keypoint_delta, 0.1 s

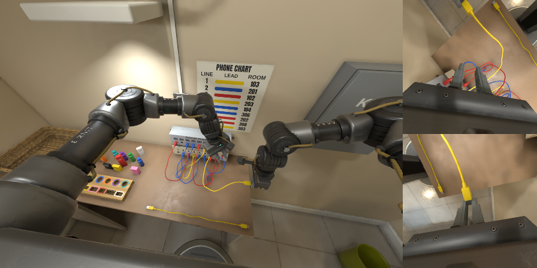R 232 580 259, 0 100 0, 17 0 99, 10. L 98 535 362, 32 94 -11, -85 23 -48, 25. Base. Camera 1566, 0 72 70, 100 0 0

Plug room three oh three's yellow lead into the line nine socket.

R500500500502500510498500490 L505502488522491484515491495 B500500500
